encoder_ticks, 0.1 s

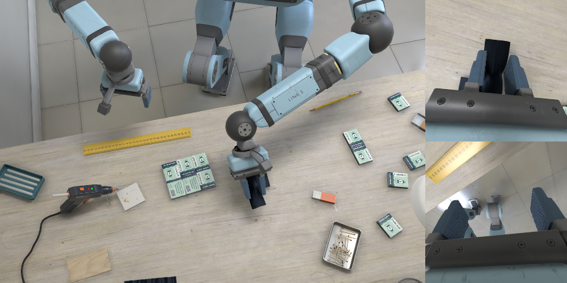R joints 103 42 -92 89 -80 97 -133, 652 -276 886, 0 0 -100, 0 -100 0, 94. L joints 104 8 -115 63 66 -70 -91, 838 91 824, 65 31 -69, 43 -90 -1, 29. Torso joints 18. Camera 1285 74 1938, -45 -9 -89, -17 99 -1
3224,2528,996,3057,1136,3149,534,94,3233,2135,738,2766,2796,1249,1015,29,18

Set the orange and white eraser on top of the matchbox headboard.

3223,2529,996,3058,1135,3148,534,94,3251,2188,765,2876,2836,1234,1000,29,19
